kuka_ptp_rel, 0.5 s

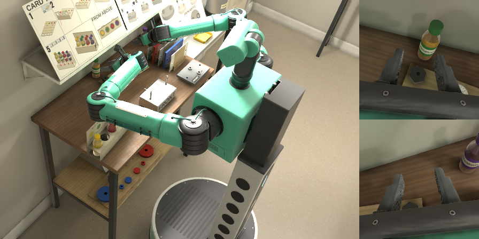R joints 84 50 -98 98 -144 55 74, 757 -300 120, 76 -7 -65, -9 -100 0, 46. L joints 79 11 -93 88 -157 83 92, 732 -25 125, 82 11 -56, 14 -99 0, 46. Torso joints 584. Base. Camera -318 1137 1459, 32 -61 -73, -81 -57 13

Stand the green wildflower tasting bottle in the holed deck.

R: PTP_REL {A1 0.03, A2 9.28, A3 -0.04, A4 -3.00, A5 5.44, A6 -9.42, A7 -10.25}
L: PTP_REL {A1 4.42, A2 -5.36, A3 -5.64, A4 -9.12, A5 5.79, A6 -3.42, A7 2.85}
SET_torso({t1 -0.9})
